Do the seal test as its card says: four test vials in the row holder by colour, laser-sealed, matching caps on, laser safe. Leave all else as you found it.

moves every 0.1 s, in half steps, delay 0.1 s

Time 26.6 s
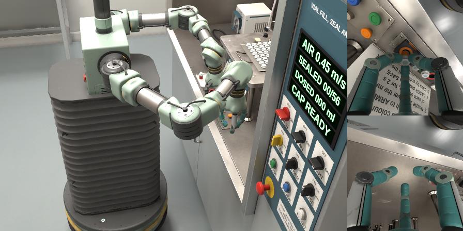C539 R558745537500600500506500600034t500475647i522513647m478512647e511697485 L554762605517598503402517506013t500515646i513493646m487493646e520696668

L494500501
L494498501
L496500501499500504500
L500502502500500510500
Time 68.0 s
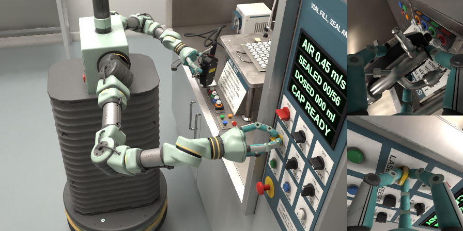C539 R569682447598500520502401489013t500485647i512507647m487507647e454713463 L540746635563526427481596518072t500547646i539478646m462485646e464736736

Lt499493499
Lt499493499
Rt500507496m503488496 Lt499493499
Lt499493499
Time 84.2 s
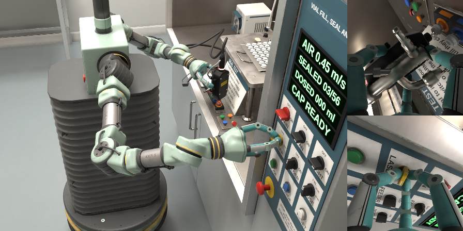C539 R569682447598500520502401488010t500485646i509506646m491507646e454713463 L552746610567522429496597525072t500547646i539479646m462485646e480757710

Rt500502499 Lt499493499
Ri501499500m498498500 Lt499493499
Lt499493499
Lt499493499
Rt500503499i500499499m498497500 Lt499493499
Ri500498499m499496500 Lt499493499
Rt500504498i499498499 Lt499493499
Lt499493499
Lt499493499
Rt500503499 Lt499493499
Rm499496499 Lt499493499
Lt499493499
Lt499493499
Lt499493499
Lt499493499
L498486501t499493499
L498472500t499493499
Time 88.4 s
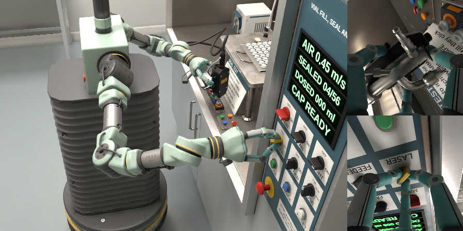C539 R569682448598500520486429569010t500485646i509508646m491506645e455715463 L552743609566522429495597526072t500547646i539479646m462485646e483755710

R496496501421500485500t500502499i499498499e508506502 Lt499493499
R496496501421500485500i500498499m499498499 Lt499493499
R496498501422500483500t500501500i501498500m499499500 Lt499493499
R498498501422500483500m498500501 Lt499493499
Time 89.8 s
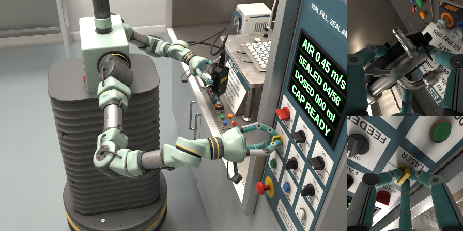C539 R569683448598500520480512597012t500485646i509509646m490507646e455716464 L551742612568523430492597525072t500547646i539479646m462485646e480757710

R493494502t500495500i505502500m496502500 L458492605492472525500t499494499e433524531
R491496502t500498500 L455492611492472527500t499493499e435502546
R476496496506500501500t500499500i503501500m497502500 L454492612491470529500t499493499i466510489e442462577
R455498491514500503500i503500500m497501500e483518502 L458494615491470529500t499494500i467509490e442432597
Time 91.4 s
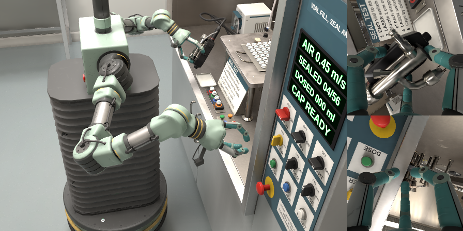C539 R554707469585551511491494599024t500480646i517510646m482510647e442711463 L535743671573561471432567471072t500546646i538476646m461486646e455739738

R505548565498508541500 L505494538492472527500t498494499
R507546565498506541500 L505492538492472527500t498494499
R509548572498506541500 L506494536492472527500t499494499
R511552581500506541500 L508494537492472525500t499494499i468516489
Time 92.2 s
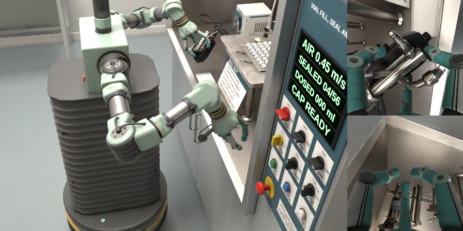C539 R557727494551586504504493600024t500480646i517510646m483510647e469699464 L538744685556581484430536438072t500546646i538475646m461485646e464730739

R518550597500508541500 L516500528492472525500t498494499
R518548597500506541500e624488559 L516500527492472525500t498494499i469516489
R516544596498506541500 L519500525492472527500t499494499e530474493
R513538598498506541500 L521500524492472527500t499494500e533470491
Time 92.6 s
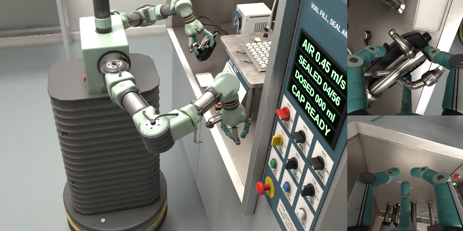C539 R560739514523597501511496599024t500480646i517510646m483510647e492697472 L542746691541590487439516422072t500545646i539476646m462484647e469726737

R508536605498506533500 L521502524492472527500t499494500i469515490
R504532610499504520500 L522504522494472525500t499495500
R501528615500502508500 L524504520494472525500t499495499
R499522617 L524504518494472525500t499495499i467514489e537472482
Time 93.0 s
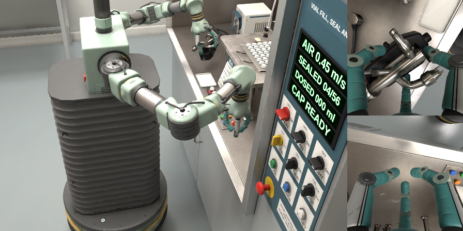C539 R562745531502600500514500599024t500480646i517510646m483510647e511696485 L546748695528595486451501413072t500544646i540476647m463482647e475722735

R496518620 L526506521492470527500t499495499i466513489m536501488e538472480
R493514622 L526506521492470527500t499496500i465511489m535503488e541478475
R493510622 L524508518492470527500t499497500e540484472
R493510622 L523508516492472525500t499497500i465510489e540480472
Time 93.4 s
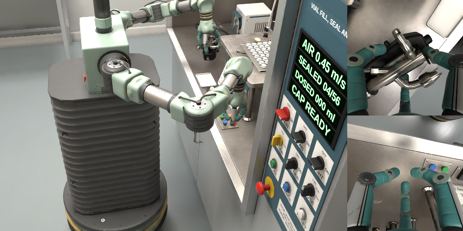C539 R562750553500600499515501599024t500480646i517510646m483510647e523699498 L550751699513598483469488406072t500543646i542478647m464479647e482718732

R493510616 L517516514495476521500t499497500m534505488e534478477
R494512610 L516522512498484516500t499497500i464509489e526486479
R503520583 L507532506500490508500t499498500i463508489e516508483
R512530554 L501538502t499498500e507520489
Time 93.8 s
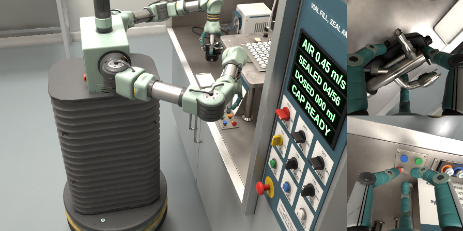C539 R561753578500600499515501599024t500480646i517510646m483510647e533701514 L555756702499597477489477403072t500543646i542479647m464478647e488715728

R521536524 L498536500t499498500e502524492
R522534510 L497526497t499498500e504516493
R516524502 L497514497t499498500i463507489e506510493
L497510497t499498500e506508493
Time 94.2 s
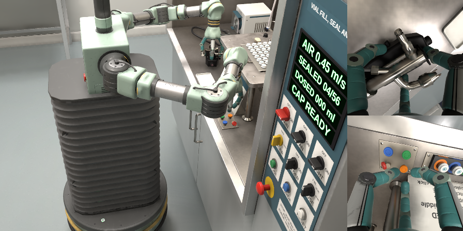C539 R564759586500600499515501599024t500480646i517510646m483510647e536705521 L555764703499597477491477403072t500543646i542479647m464478647e488719727

L496506499t499497500m534507488e506508493
Lt499497499e505502495
Lt499497499
Lt499497499
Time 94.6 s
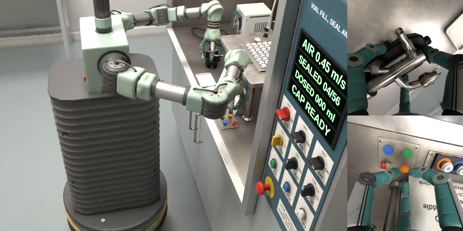C539 R565761586500600500515500599024t500480646i517510646m483510647e536706522 L555765702499597478491478403072t500544647i542479647m465478646e488720727

Lt499497500
Lt499497500
Lt499497500
R499498498 Lt499497499
Lt499497499
Lt499497499
Lt499497500i463506489
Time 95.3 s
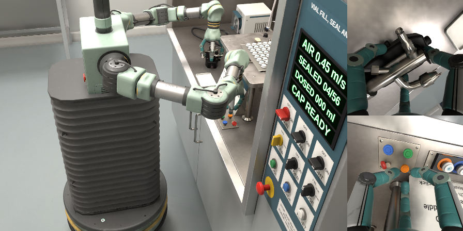C539 R565761586500600500515500599024t500480646i517510646m483510647e536706522 L555765702499598478491478403072t500544646i542479647m465478646e488720727

Lt499497500
Lt499497500
Lt499497500
R498504500 L498506500496500501500t499498500i478508495m521504495
R498522500 L498508500t500499500i496501500m504501500
R498538500 Lt500501500i501499500m499499500
R498544500 Lt500502500i502497500m498498500
R498534500 L496504499t500503500i503497501m498497500
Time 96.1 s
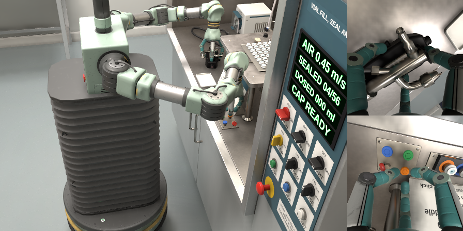C539 R565765585500600500515500599024t500480646i517510646m483510647e536709522 L555765702499597476491476403074t500545647i543480646m463478647e488720727

R498520501 Lt500506500i504496500m493495500
Rm500502500 Lt500516500i510492500m485492500
Lt500525499i515488500m481490500
Rm500502500 Lt500519499i511492500
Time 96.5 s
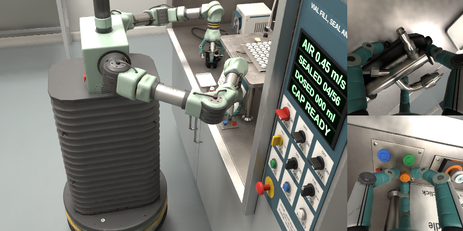C539 R565770585500600500515500599024t500480646i517510646m482509647e535712522 L555766703498597476491476403091t500553647i549475647m455473647e487721727

Rm500502500 Lt500507499i505496499
Lt500499500
Lm499500500
Rt500502500i499499500m503501500 Lt500499501i500499500
Rt500504500i497498500m505499500
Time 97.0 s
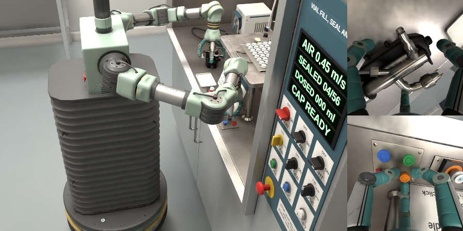C539 R565770585500600500515500599025t500480646i517510646m482510647e535712521 L555766702498597476491476403120t500569646i559467646m441466647e487721727

Rt500504500m505498500
Rt500504500i497498500m505498499
Rt500502500i496498500
Rt500502499i497498499m504499498
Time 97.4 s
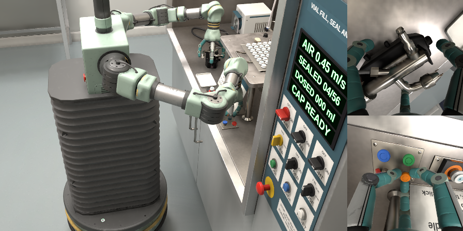C539 R565770585500600500515500599018t500484647i515509647m485508647e535712521 L555766702498597476491476403120t500568647i559466647m441466647e487721727

R498498500t500505497i493496496m509496496
Rt500509496i490494494m512494494
R498496500t500508496m512495494 L498496500
R494480499 L500480502
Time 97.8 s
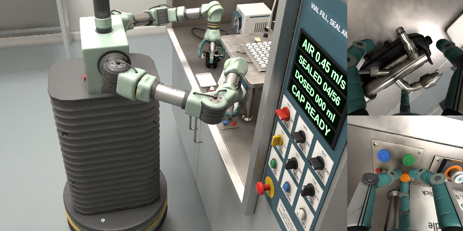C539 R565770585500600500515500599016t500484646i514508646m486507646e535712522 L555766702498597476491476403120t500568647i559466647m441466647e487721727

R488458499 L498460508
R478436507 L499440512
R471426520t500505498i494496497m507497497 L496430516
R466434549 L489424512
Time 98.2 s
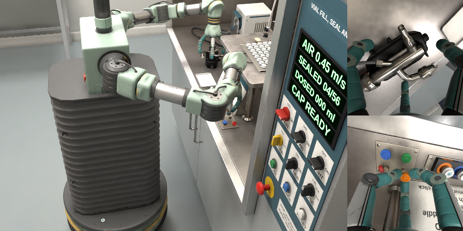C539 R564764586500600500515500599015t500485646i514508646m486507646e536708521 L555761704498597476491476403120t500568647i559466647m441466647e488717727

R464452580 L478426507
R465476592t500505498 L463432499
R469492585 L454438495
R481510555 L452448493
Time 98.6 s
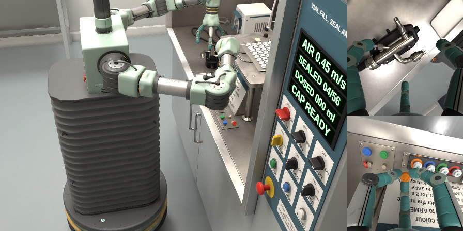C539 R558754598500600500515500599016t500485646i514508646m486507646e539703531 L552747705498597476491476403120t500568647i559466647m441466647e486709730

R490524526 L461458491
R497526503 L475472492
hold
hold
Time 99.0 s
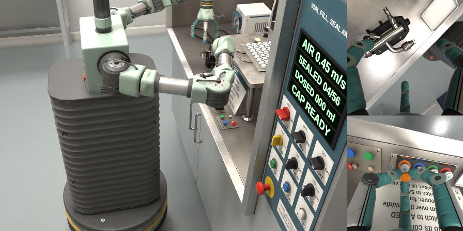C539 R555758605500600499515500599016t500484646i514508646m486507646e540706537 L545739704499597476491476403120t500568647i559466647m441466647e481705734

hold
hold
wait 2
L499498496
R499498496
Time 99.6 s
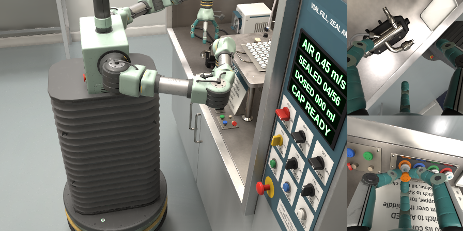C539 R555758605500600500515500599016t500484646i514508646m486507646e540706537 L545739704498597476491476403120t500568647i559466647m441466647e481705734

L499498496
hold
hold
hold
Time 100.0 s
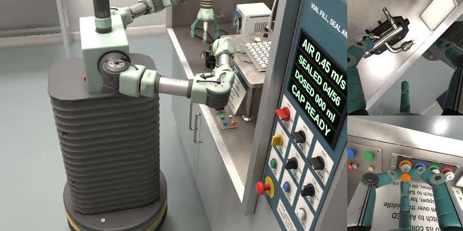C539 R555758605500600500515500599016t500484646i514508646m486507646e540706537 L545739704498597476491476403120t500568647i559466647m441466647e481705734

R496512499t500506497i491495495m508495496
R496524499t500509496i488493493m511493494
R496528499i487493493m512493494
R499520498t500510495i488493493
R499512498m513494493
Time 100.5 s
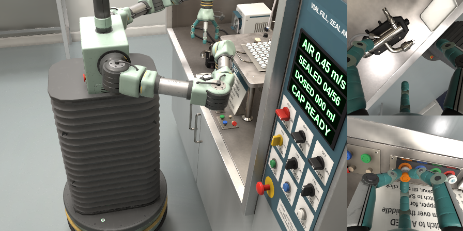C539 R555762605500600500515500599015t500485646i513508646m486506646e540709537 L545740704498597476491476403120t500568647i559466647m441466647e481705734

R499510498
R498508500
R498508500
Rt500510495i487492492m514493492
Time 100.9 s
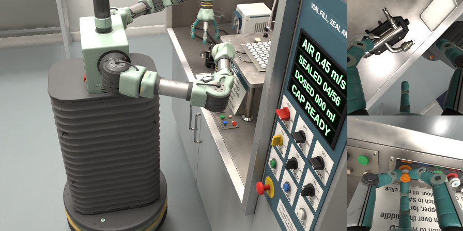C539 R555764605500600500515500599015t500485646i513508645m486507646e540710537 L545739704498597476491476403120t500568647i559466647m441466647e481705734

R499506498t500512494i485491491m516492491
Rt500514493i483490490m518491490
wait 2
Rt500507497i491495496m509495496
R499502498t500499500i499500500m501500500
Rt500498500i501501500m499501500
R499498498t500498500i502501500m498501500
R497482497
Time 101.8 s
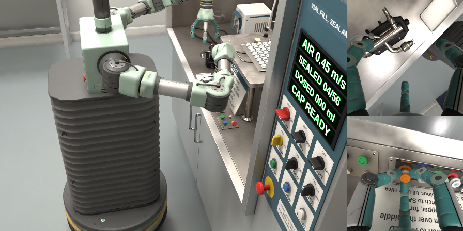C539 R555765605500600500515500599018t500483646i514509646m485507646e540711537 L545740704498597476491476403120t500568647i559466647m441466647e482705734

R498460493
R500452473500494500500
R504458450500488500500
R507472421500482500500
